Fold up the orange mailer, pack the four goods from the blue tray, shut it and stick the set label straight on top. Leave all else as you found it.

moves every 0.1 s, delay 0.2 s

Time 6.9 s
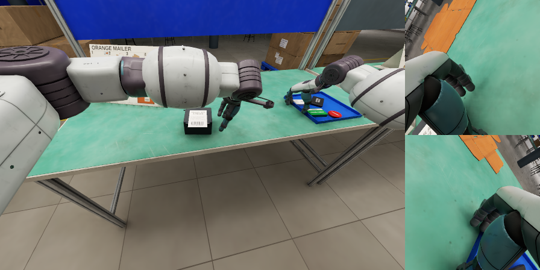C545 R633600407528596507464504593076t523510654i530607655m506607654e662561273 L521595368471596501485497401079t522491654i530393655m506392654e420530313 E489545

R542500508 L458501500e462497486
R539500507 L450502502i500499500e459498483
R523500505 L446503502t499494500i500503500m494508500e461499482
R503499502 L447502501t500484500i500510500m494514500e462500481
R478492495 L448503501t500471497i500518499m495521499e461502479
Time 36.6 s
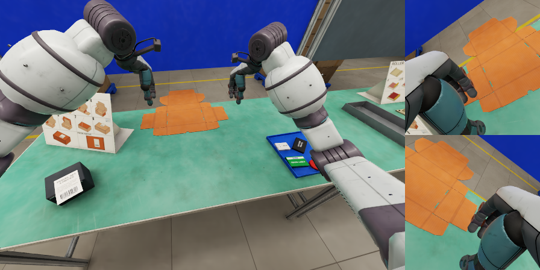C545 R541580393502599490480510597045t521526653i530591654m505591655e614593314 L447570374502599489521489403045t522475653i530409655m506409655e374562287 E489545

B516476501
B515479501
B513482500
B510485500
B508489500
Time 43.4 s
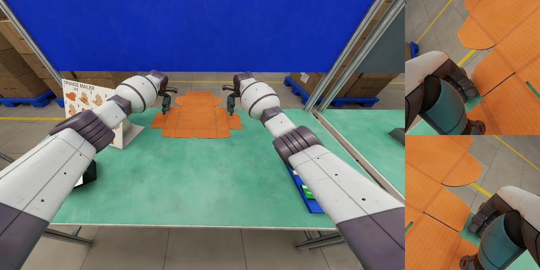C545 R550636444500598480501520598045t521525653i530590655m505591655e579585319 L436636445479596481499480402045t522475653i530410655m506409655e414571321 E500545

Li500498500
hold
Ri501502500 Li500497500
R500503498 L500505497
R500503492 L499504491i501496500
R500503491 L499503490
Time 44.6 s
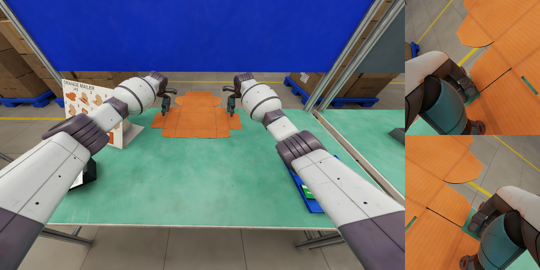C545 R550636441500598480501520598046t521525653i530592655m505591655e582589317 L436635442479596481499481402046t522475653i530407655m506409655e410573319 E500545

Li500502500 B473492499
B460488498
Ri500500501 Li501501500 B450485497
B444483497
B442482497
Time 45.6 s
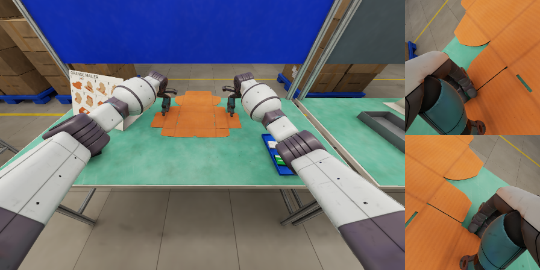C545 R550636441500598480501520598045t521525653i530591655m506591655e583589316 L435636442479596481499480402045t522475653i530410655m506409655e410573318 E500545

Li499500500
hold
Li499499500
hold
Ri501503501 Li500495501
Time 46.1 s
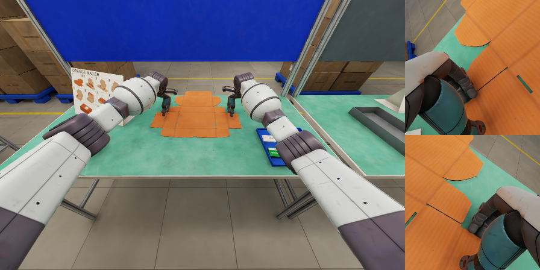C545 R550636441500598480501520598044t521525653i529588654m506591655e582588317 L436636442479596481499480402043t522475653i530413654m506409655e410573319 E500545

Ri501504501
Li500496501
Ri500503500 Li500496501
Ri500503500 Li500495501
Ri500504500
R500501495 L499502494i501495500
R499502482 L499503481499499499500i501495500
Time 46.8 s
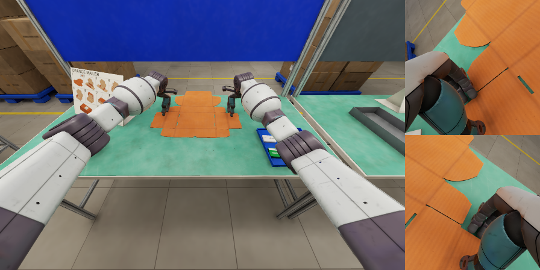C545 R550636441500598480501520598044t521525653i530590654m506591655e582588317 L436636442479596481499480402044t522475653i529411655m506409655e410573319 E500545

R500504469 L499504468499499498500i501497500
R502504460 L500504458498499498500i501500500
R504504456i500499500 L501504454498499497500
R505504456498499500500i499498500 L503504454i500502500e463510474
R505503456 L503504454498499498500i500503500e466506475
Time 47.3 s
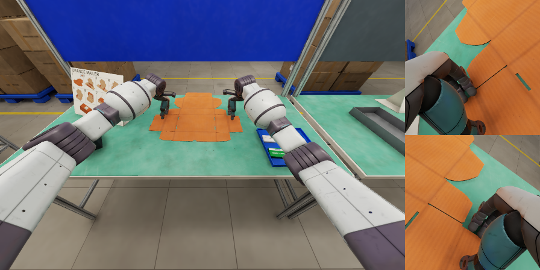C545 R550636427500598481501519598047t521525653i530594655m506591655e595601306 L436635428481596481499481402047t522475653i530405655m506409655e393579308 E500545

R504503455i499498500 L504504454498499497500i500503500e469506475
R504503455i500498500 L503504453497499497500i500503500
R504503455e526513473 L503504453497499497500i500503500
R505503455i501498500 L503503454498499497500
R505503455 L503503454498499497500
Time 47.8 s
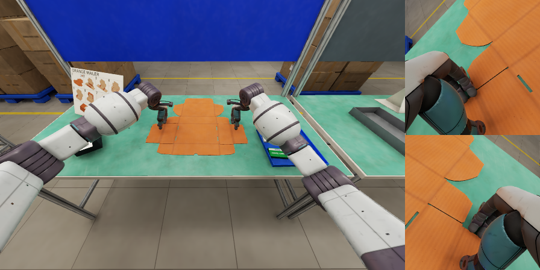C545 R552636403500598481500519598045t521525653i529591654m506591655e609610291 L438636403486597481500481402046t522475653i530408654m506409655e375583294 E500545

R504503455 L503503454498499497500e477501475
R504502455 L503503454498499497500e477499475
R505502455498499500500 L503503453498500497500e478500475
R505502455 L503503453497500497500i500500501e479500475
R505502455i500500501 L503503453498499496500e480499474
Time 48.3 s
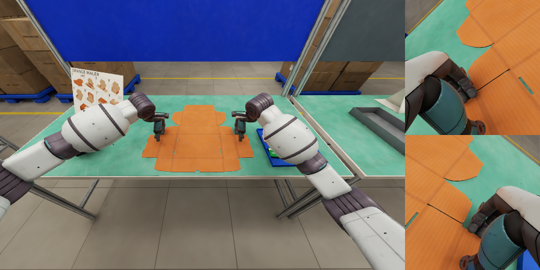C545 R554636380500598481500519598045t521525653i530590654m506591655e621615276 L440636379492598481500481402045t522475653i530410654m506409654e363584280 E500545

R504502456 L503503454498499496500e482498474
R504502456 L503504454498499496500e482497474
R504503455i499500500 L504504453498499497500e483495475
R504503463 L503504461497499498500
R502503480i499501500 L502504479i500500499
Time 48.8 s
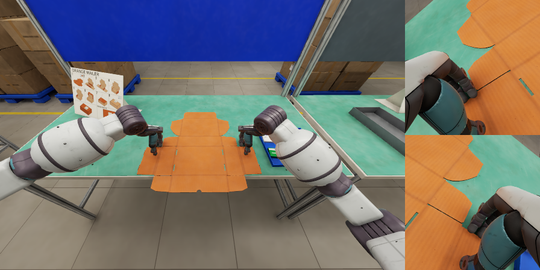C545 R557636356500598481499519598045t521525653i530590655m506591655e632617260 L442636355498598481500481402045t522475653i530410655m506409654e352582266 E500545

R500495497 L501496497498500499500
R500479509i500501500 L500480508
R500471512 L500472511i500499500
R500481506i501500499 L500481506
hold
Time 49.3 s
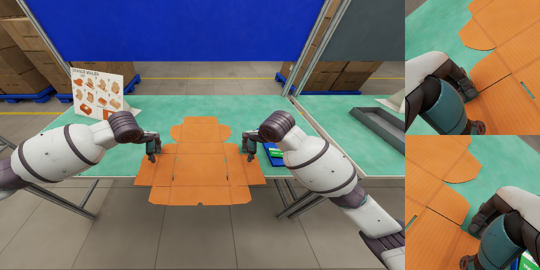C545 R557630351500598480499520598045t521525653i529591655m506591655e633614261 L443630349500598480501480402045t522475653i530410654m506409655e351579265 E500545

hold
hold
R500499501 L500498501
R500492501e498495500 L500491501e504504498
R500482501e495488499 L500482501e508504495
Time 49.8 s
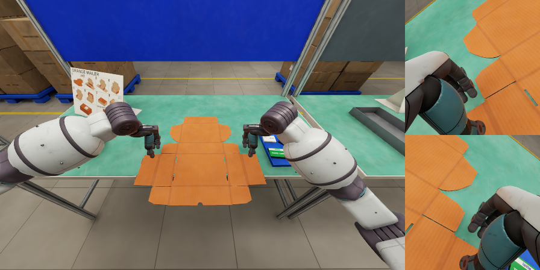C545 R557627352500598479499521598045t521525653i530591654m506591655e632614263 L443628350500598479501479402045t522475653i530409655m506409655e351579266 E500545

R500474501501500500500e494482498 L500475501501500500500e509499494
R500470500e493480499 L500471501e509495495
R500471500e494479499 L500471501e509492496
R500476501e495478497 L500476500e508488496
R500478501e496478496 L500478500e507487495
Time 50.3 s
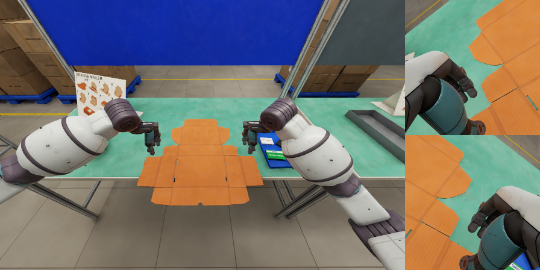C545 R557625356500598480499520598045t521525653i530591654m506591655e629615266 L443625355500598480500480402045t522475653i530409655m506409655e356588267 E500545

R500479500e496479495 L501479500501500500500e508487494
R500480499e495479494 L500481499e508489493
R499485498e495481492 L500485499500500500500e510491492
R499493498e494483489 L500493498499500500500e511493491
R500503498499500500500e495494490 L500502498498500500500e510503492
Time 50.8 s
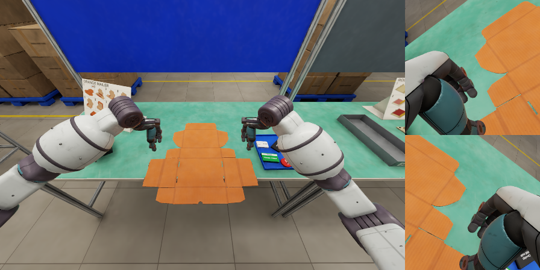C545 R557627362500598480499520598045t521525653i530591654m506591655e627618270 L443628361500598481501481402045t522475653i530409655m506409655e360596270 E500545

Re497501495 L500506499
R500504500
R500496502
hold
R498500497501498500500t500502500m500498500 L499501502501500499500t500499500i500501500m500502500
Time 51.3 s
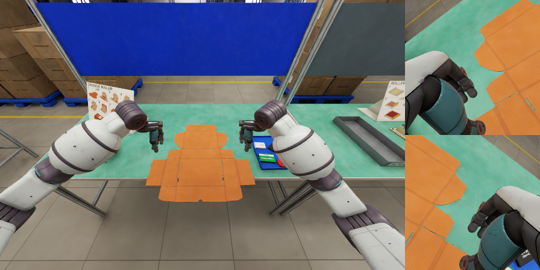C545 R557633365500598479499521598045t521525653i530591654m506591655e625622271 L443633364501598479500479402045t522475653i530409655m506409655e362602271 E500545

R486505488506488499500t500501500i500501500m500499500 L494511515504500489500t500495500i500505500m500505500
R474511478512478498500t501508499i500496500m500497499 L488523530506500478500t500492500i500508500m500509500
R468515472516473497500t500501500i500500501m500499500 L483530536508500473500t500489500i500511500m500510500
R467514471517471497500t500501500 L482530538510500471500t500489500i500511500m500511500
R468515471516471498500i500499500 L485530539510500471500t500490500i500510500m500505500
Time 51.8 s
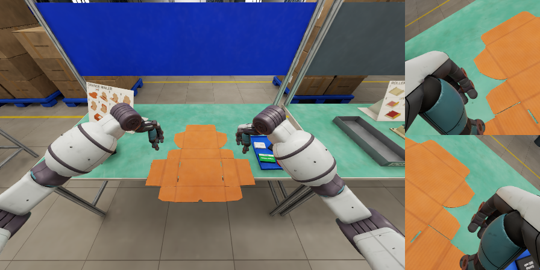C545 R550636359505599491478510597040t522529653i530590654m506589654e629623262 L440640372520597484496484401034t522469653i530415655m506415655e360606263 E500545

R469516472515472499500 L489529541508499471500t500498500i500505500m500505500
R470517472516472499500t500499500 L493527540505499470500t500497500i500503500m500504500
R470517472516471498500 L497525538501498470500t500498499i500502499m500502499
R468517471515472496500 L501522537499498470500t501488496i500509497m500504498
R467517470515474495500 L505520537499499471500t500499500i500501500m500501500
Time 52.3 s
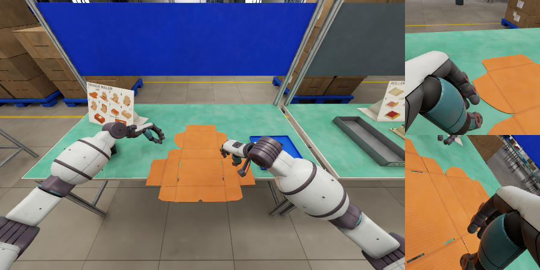C545 R533644345506597525432485572040t522528653i530588654m506589655e638622246 L437654393567574494492499400014t522460653i530426655m506425655e371620261 E500545

R465518469514477493500 L506521535499499472500t500498500i500501500m500501500
R465518469513480491500 L507519533498499474500t501491498i500505499m500503499
R463519468512481490500 L506513523499499482500t499503501i500498501m500500501
R461520467513480489500 L504505510500499492500t499504501i500496501m500499501
R467520470512482490500 Lt499507502i500494501
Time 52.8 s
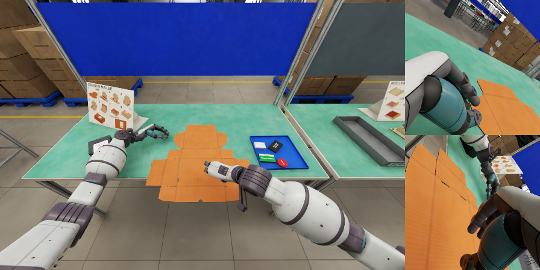C545 R515653330502586551407483532040t522528653i530588654m506589655e636625241 L440663411595531493493500400000t523451651i530432653m506428653e398628280 E500545

R475521477509487493500
R486521487504493496500
R495520496501497499500
R499518500
R500518500 L501500500
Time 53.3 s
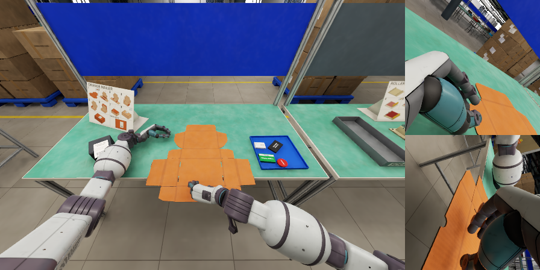C545 R501664319500576565400494507040t522528653i530588654m506589655e632631240 L441663413596528494493500400010t521457653i530426654m506427655e399629280 E500545

R501513499 L511499500
R500506500 L525500500
L535500500
L538500500
L537499501
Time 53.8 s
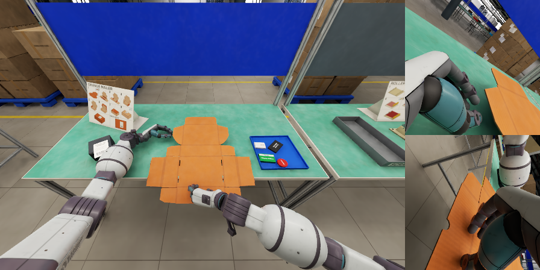C545 R501670319499576565400493507040t522528653i530588654m506589655e631631238 L448663413596528494493500400010t521457653i530426654m506427655e402631279 E500545

L536499501
R500492501501500499500 L526500500
R500481502503500499500 L511500500500500500500e500500500
R500475504505500500500 Le497498501
R501475507505500500500
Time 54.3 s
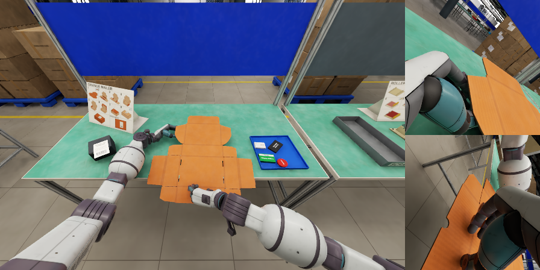C545 R501668319499576565400494506040t522528653i530588654m506589655e631631238 L465663413596528494493500400010t521457653i530426654m506427655e407634278 E500545

R503481518509500501500
R506488532515501502500
R508499538517502502500 Lt500500501
R508506538516501502500
R506512529512501501500
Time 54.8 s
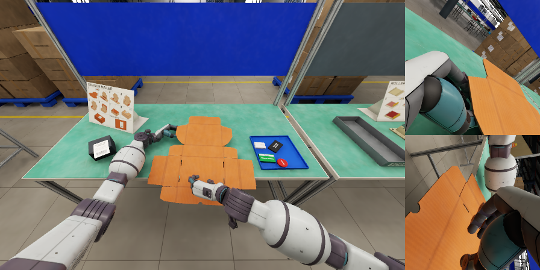C545 R503658330499563578401491506040t522528653i530588654m506589655e631631238 L465663413596528494493500400010t521457653i530426654m506427655e407634279 E500545

R505517519508501500500
R504520513506500500500
R503521511505500500500
R502516507503500500500
Lt501499499
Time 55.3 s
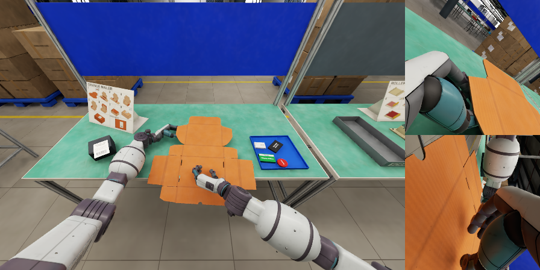C545 R506665343499548588401488505040t521528653i530588654m506589655e627636233 L465663413596528494493500400011t521458654i530426654m506427655e407634279 E500545

hold
Lt501500499
hold
Rt503499501 L504498501500501500500
L515492501500505501500
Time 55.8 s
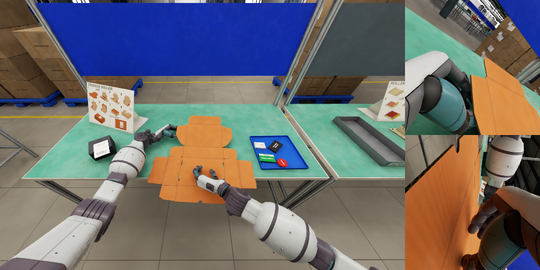C545 R506667344498546589401487505040t520528653i529588654m506589655e626636232 L465663413596528494493500400009t521456653i530426654m506427655e407634279 E500545

L522483498500507502500t501501501
Ri502500501 L517468490501507505500
Rt504499500 L507459480501506508500t502501501
L503453474501506509500
Rt505499500 L504458469501505508500
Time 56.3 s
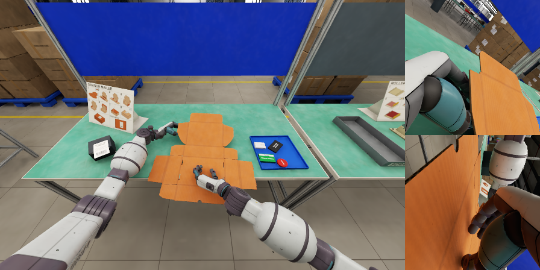C545 R506666344499546589401487505040t520528653i529588655m506589655e626637231 L471654409593533485484501401010t520457653i530426654m506427655e401631279 E500545

Ri503501500 L506465464501503506500e463492478
Rt506500500 L508471459501501504500t503502500
Ri503502500 L509475455500500502500
L509478454500500502500t503502500
Rt505500500 L509485452501501503500
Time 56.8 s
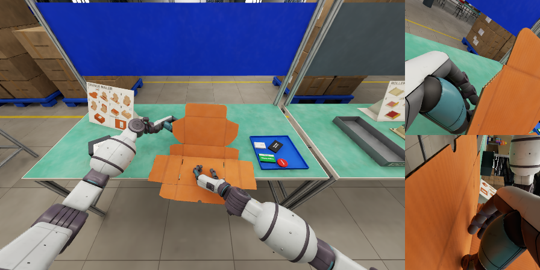C545 R506666344499546589401487505040t521527653i530588655m506589655e626637231 L474635390588544481479500402010t521457653i530426654m506427655e383627266 E500545

L508494451501501504500
L506506452501500505500
L504516455501500506500t500501501
L503527461501501508500
Ri500501500 L501534468502501509500t499501501
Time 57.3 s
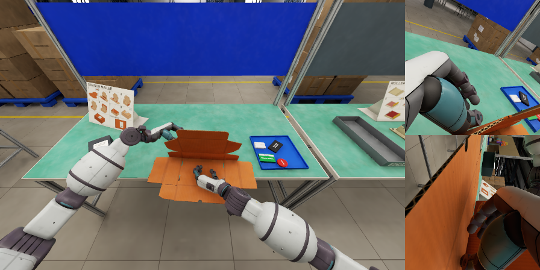C545 R506667344499546589401488505040t522528653i531588655m506589655e626636232 L478632365584552483479501402010t524458653i530426654m506427655e370625249 E500545

L500537475502501508500t498501500
L500533481501500506500
Rt504499501 L500519490500500504500t497501500
L500501501500500501500
Rt503499501i500500501 L500480515499501496500t496503500
